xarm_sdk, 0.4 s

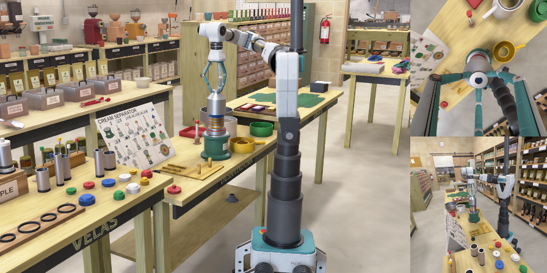R 349 -238 342, 0 0 -100, -99 13 0, 38, tips 0 -25 199, 22 13 199, -22 13 199. Base. Camera 127 1944 773, 12 -95 -29, -99 -13 0
arm.set_servo_cartesian([349.0, -238.0, 341.6, 179.8, 0.1, -97.6])
arm.set_gripper_position(183)
arm.move_thumb(0.0, -24.7, 198.8)
arm.move_index(21.5, 12.8, 199.3)
arm.move_middle(-22.4, 12.9, 199.4)
base.move(0.0, 0.0, 0.0)

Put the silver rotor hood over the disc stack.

arm.set_servo_cartesian([350.0, -238.7, 326.8, 179.8, 0.1, -97.6])
arm.set_gripper_position(111)
arm.move_thumb(0.0, -7.4, 193.9)
arm.move_index(-1.2, -0.7, 191.0)
arm.move_middle(1.3, -0.9, 191.0)
base.move(0.1, 0.0, 0.0)
